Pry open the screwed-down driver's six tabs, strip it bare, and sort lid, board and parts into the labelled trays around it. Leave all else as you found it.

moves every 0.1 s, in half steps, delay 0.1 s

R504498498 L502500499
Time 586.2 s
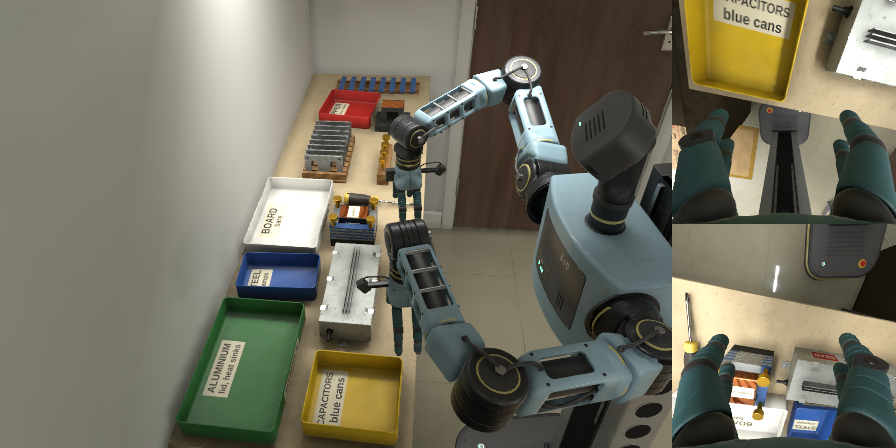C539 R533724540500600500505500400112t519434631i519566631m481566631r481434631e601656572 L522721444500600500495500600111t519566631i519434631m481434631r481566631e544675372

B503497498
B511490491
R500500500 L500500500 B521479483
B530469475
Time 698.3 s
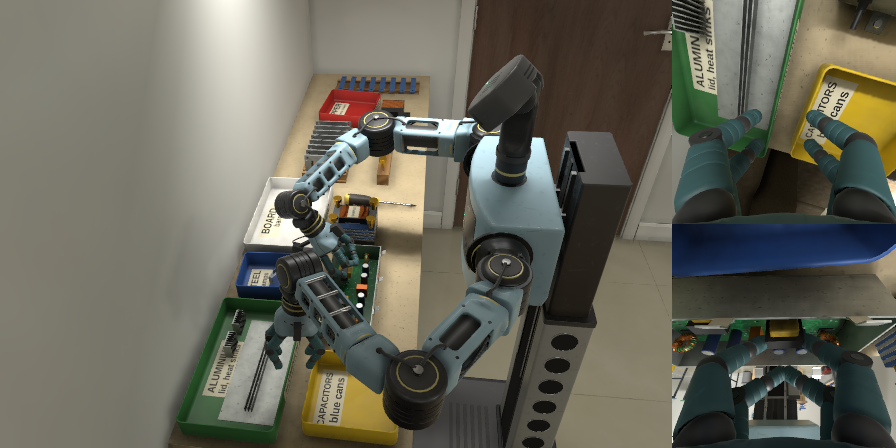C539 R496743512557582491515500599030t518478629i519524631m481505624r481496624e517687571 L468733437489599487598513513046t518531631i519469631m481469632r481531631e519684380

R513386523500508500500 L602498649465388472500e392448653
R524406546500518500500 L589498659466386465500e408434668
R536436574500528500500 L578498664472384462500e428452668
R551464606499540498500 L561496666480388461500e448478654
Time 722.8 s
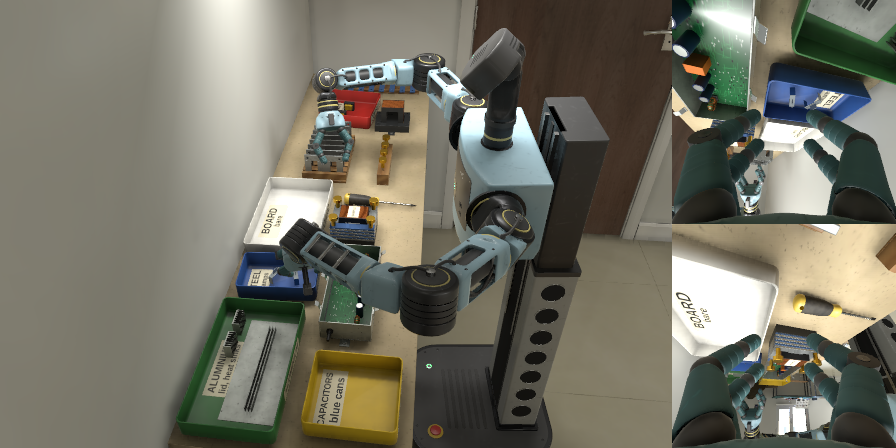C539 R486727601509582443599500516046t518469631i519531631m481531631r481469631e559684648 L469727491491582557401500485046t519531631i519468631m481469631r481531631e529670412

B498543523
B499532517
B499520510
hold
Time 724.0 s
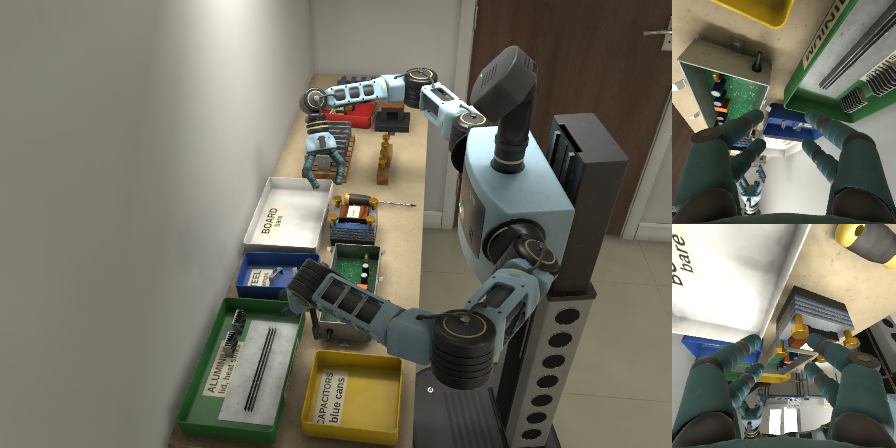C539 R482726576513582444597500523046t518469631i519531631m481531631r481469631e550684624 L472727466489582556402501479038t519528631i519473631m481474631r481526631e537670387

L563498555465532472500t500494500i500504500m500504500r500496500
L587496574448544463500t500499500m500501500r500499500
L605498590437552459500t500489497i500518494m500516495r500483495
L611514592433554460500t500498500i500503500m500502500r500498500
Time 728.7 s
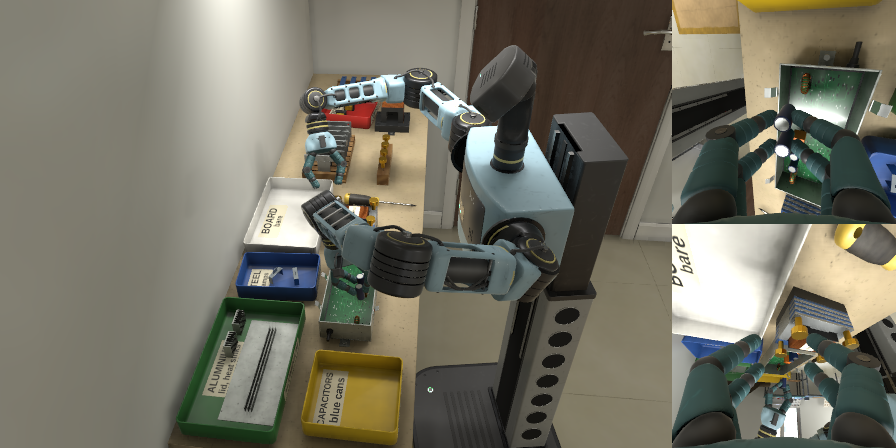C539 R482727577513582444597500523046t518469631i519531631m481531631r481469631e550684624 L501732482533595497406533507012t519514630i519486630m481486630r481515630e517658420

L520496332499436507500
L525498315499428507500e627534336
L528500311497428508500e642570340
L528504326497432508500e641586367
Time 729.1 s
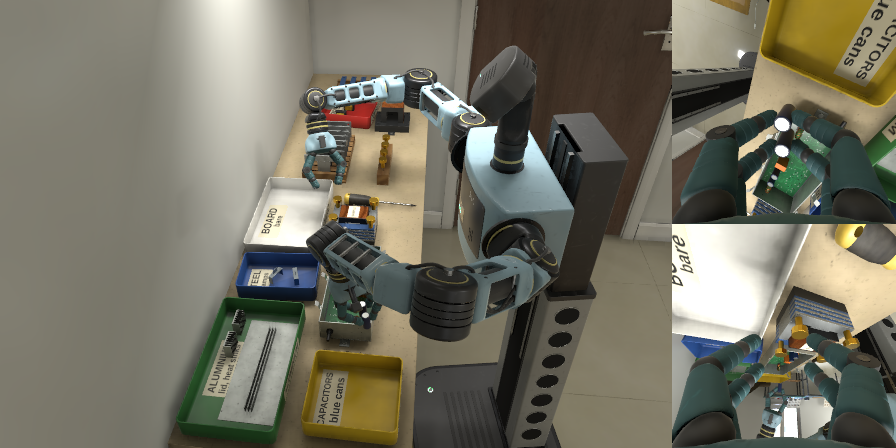C539 R482727576513582444597500523046t518469631i519531631m481531631r481469631e550684624 L503731457528596508407529476012t519514630i519486630m481486630r481515630e531658398

L525512348494440507500i500522490m500523489r500476488e628592399
L519528383495454504500e598578435
L513540417495468503500
L508536450496482500500
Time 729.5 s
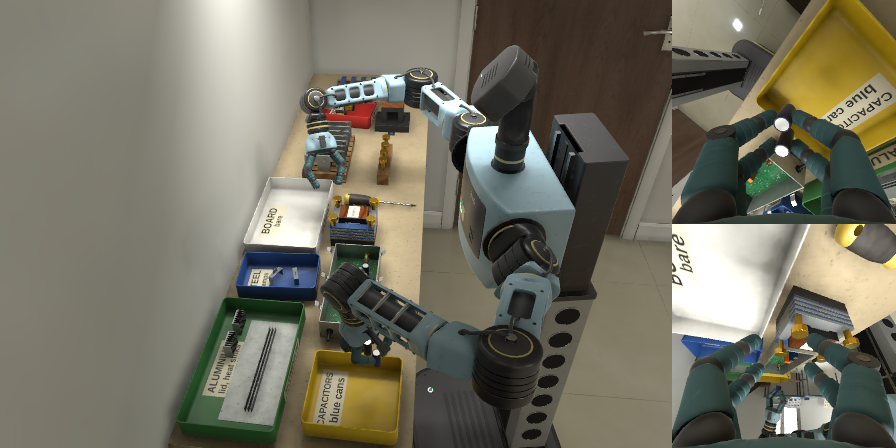C539 R482726576513582444597500523046t518469631i519531631m481531631r481469631e550684624 L505733435520597515418525449012t519514630i519486630m481486630r481514630e552671379

hold
hold
hold
hold
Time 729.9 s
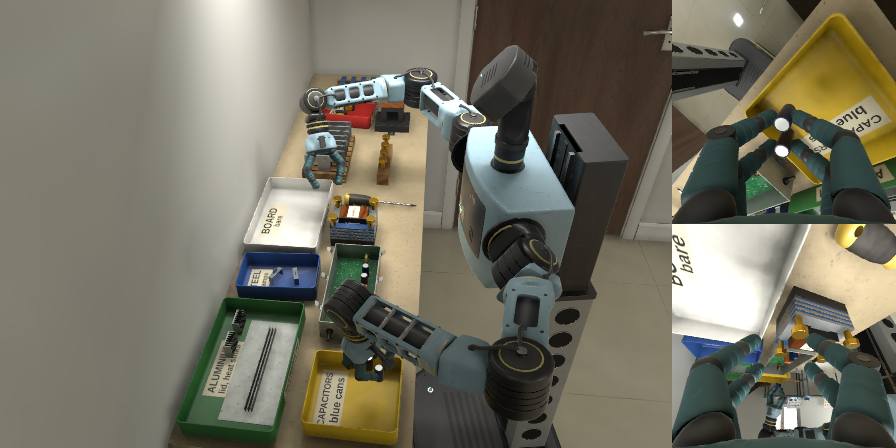C539 R482727576513582444597500523046t518469631i519531631m481531631r481469631e550684624 L506736431520597515421525444012t519514630i519486630m481486630r481514630e556675377

hold
L500508500
L500520500498498501500
L500546500
L500568500
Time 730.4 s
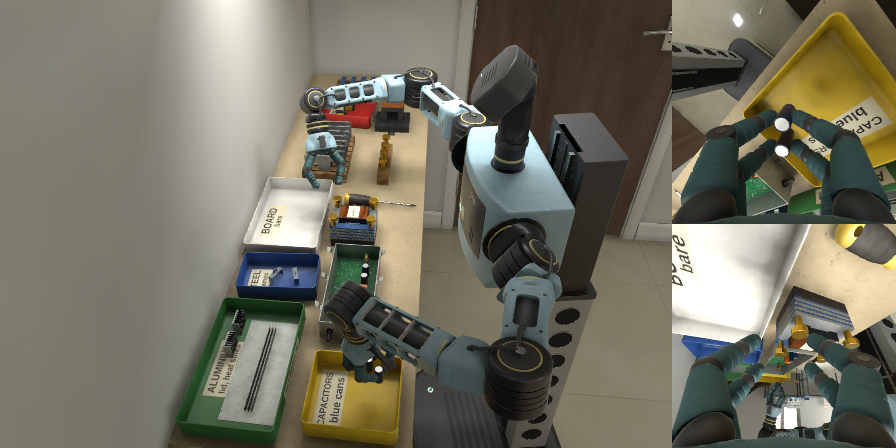C539 R482727576513582444597500523046t518469631i519531631m481531631r481469631e550684624 L506738430520597514421524443012t519514630i519486630m481486630r481514630e556675377

L503576501
L502570499
L502552499
L502536499501500502500t500489495i500517492m500518492r500481491
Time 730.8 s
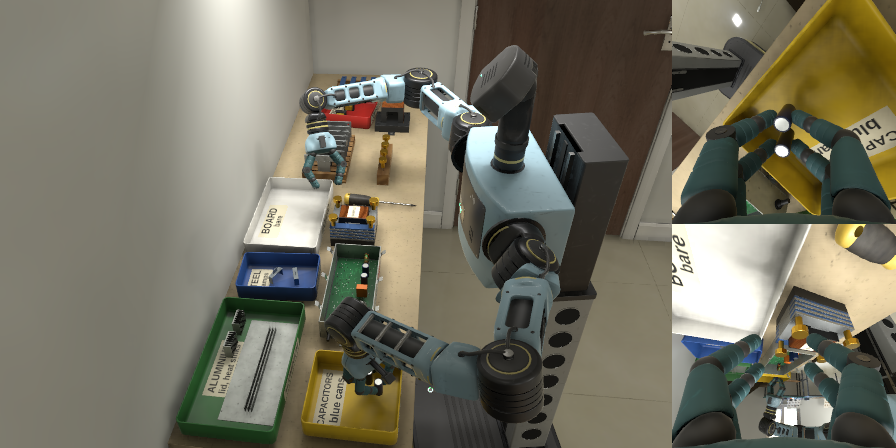C539 R482727576513582444597500523046t518469631i519531631m481531631r481469631e550684624 L506749431520597514422524443012t519514630i519486630m481486630r481514630e554677377

L502520499t500496499i500506498m500506498r500493498
Lt500501500i500499500m500499500r500501500
Lt500503500i500497500m500497500r500503500
Lt500504500i500496500m500496500r500503500
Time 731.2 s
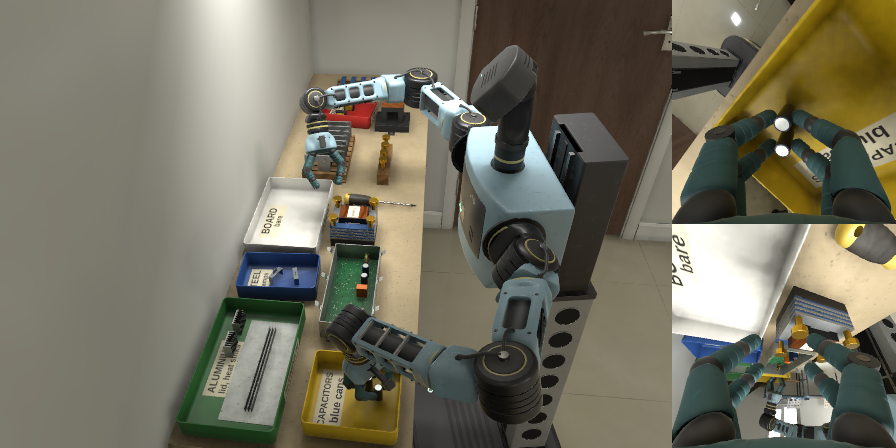C539 R482727576513582444597500523046t518469631i519531631m481531631r481469631e550684624 L506753431519597514421524443015t519516631i519484631m481484631r481516631e553678377

hold
Lr500502500
Lt500501500i500498500m500498500r500502500
Lt500501500r500502500
Lt500501500
Li500499500m500499500r500501500
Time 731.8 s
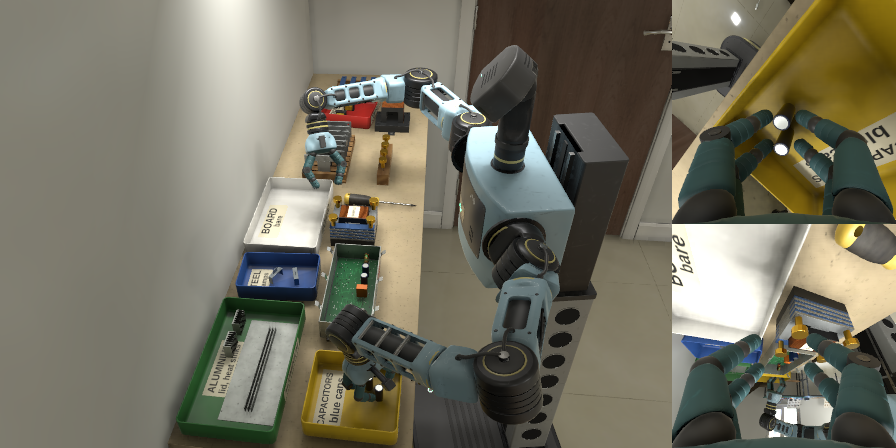C539 R482727576513582444597500523046t518469631i519531631m481531631r481469631e550684624 L505753431519597514421524443024t519520631i519480631m481480631r481521631e553678377

hold
Lt500501500
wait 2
L502480499
L503456501r500499500
L503424501t500496499i500506498m500506498r500493498
L503406505500502500500t500501500i500499500m500500501r500499500
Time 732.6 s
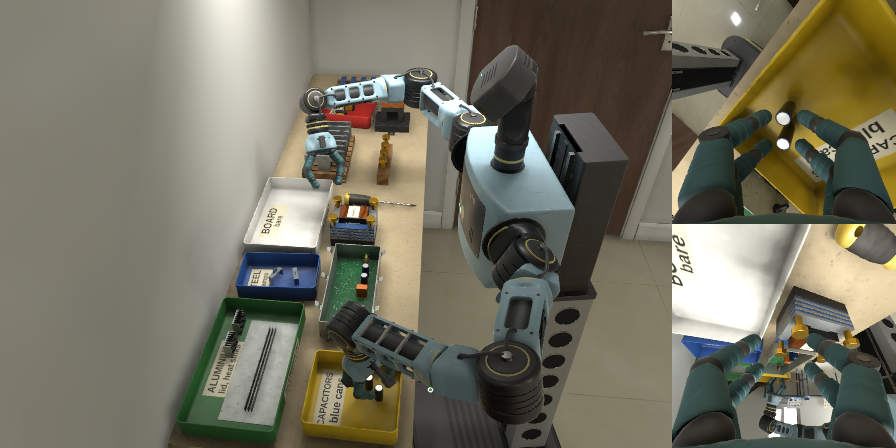C539 R482727576513582444597500523046t518469631i519531631m481531631r481469631e550684624 L505749431519597514421524443025t519521631i519480631m481479631r481520631e554678377

L502412523500506500500t500495499i500508498m500508498r500492497
L502434547501514497500t500501501i500498501m500498501r500503501
L499462584503524497500
L496482616502532495500
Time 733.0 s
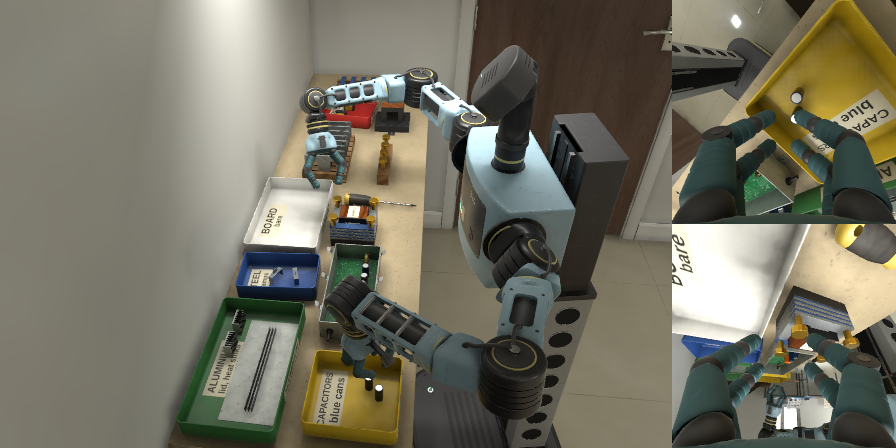C539 R482726576513582444597500523046t518469631i519531631m481531631r481469631e550684624 L506737435520597513419524446019t519519631i519483630m481483630r481517630e554675378

L496492649504540494500
L498498673504546494500
L498500688504550494500m500499500e358466631
L500500696504552494500e365474652
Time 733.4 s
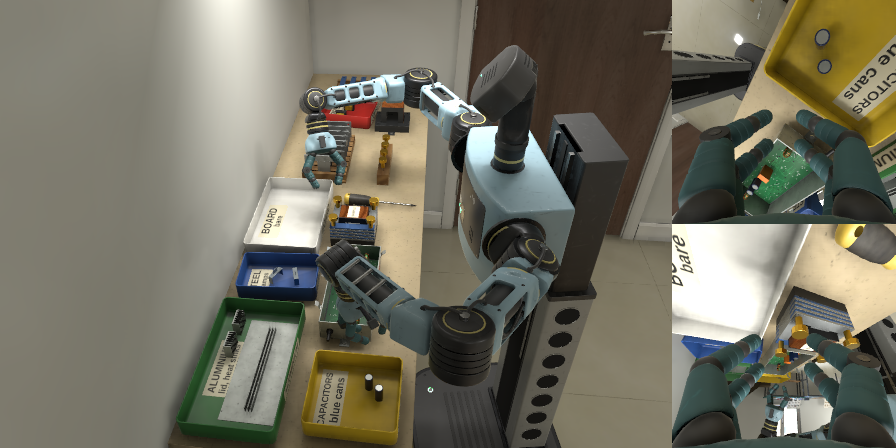C539 R482727576513582444597500523046t518469631i519531631m481531631r481469631e550684624 L505735457525596509411527464024t519520631i519480631m481480631r481520631e537669388

L499500699506554493500
L499500699506554493500
L499500690506550493500
L502502675504546494500
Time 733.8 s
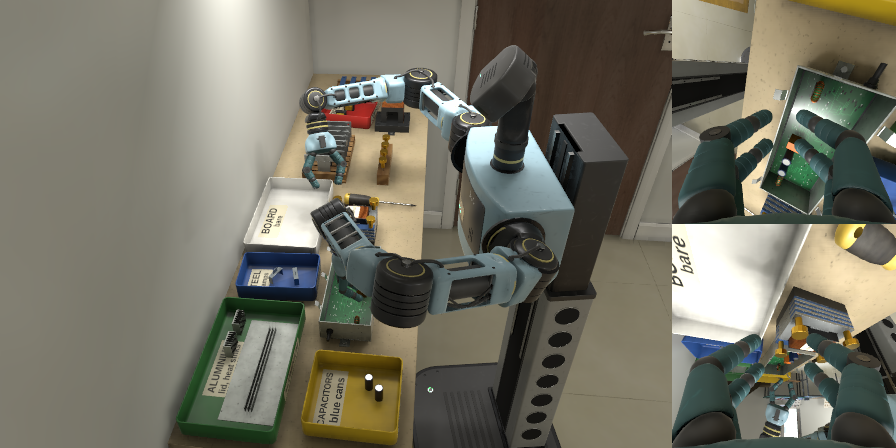C539 R482727576513582444597500523046t518469631i519531631m481531631r481469631e550684624 L504735487531595501405531491024t519520631i519480631m481480631r481520631e517666413

L504504648505538496500
L504510615503530497500
L504534575504520498500
L502562543502512499500
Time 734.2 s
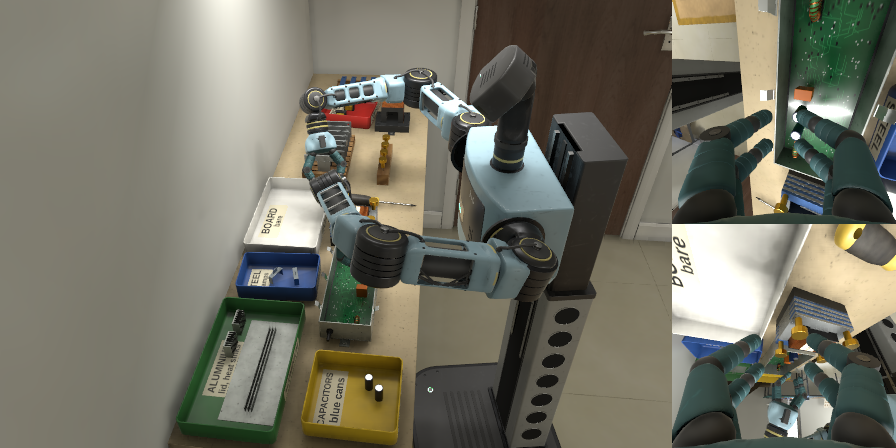C539 R482727577513582444597500523046t518469631i519531631m481531631r481469631e550684624 L504736509534594495407534510024t519520631i519480631m481480631r481520631e510669438

L500578520
L501578506
L501562502
L502544499t500495500i500504500m500505500r500495500
